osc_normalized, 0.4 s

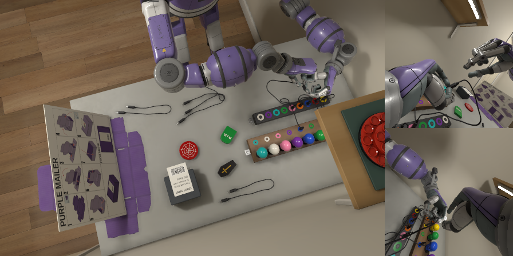R 506 169 272, 44 24 -86, 15 93 33, 12, tips 15 28 124, 15 66 125, 6 43 74, -10 40 66. L 518 189 199, -14 -95 -26, -94 22 -28, 0, tips 18 -35 107, 19 -55 108, 7 -45 63, -10 -44 56. Base. Camera 703 -345 1181, -21 10 -97, 39 92 1

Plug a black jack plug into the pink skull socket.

[0.034, 0.017, -0.046, 0.004, -0.045, 0.035, 0.74, 0.000, 0.000, 0.000, 0.000, 0.000, 0.000, 0.000, 0.000, 0.000, 0.000, 0.000, 0.000, 0.067, -0.021, 0.030, -0.114, -0.051, -0.055, 1.00, 0.000, 0.000, 0.000, 0.000, 0.000, 0.000, 0.000, 0.000, 0.000, 0.000, 0.000, 0.000, 0.000, 0.000, 0.000]
